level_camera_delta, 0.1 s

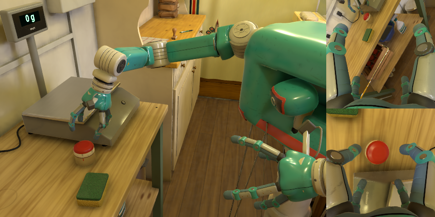R -224 463 696, -37 91 -16, -63 -12 77, 86, tips 0 -50 123, 49 0 123, 0 49 123, -49 0 123. L 166 379 407, -67 47 57, 65 0 76, 126, tips 0 73 123, 73 0 123, 0 -73 123, -73 0 123. Camera 1473, 0 50 87, 100 0 0

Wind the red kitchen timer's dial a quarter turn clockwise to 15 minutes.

R497509499503500493499t500500500i500500500m500500500r500500500 L500500500
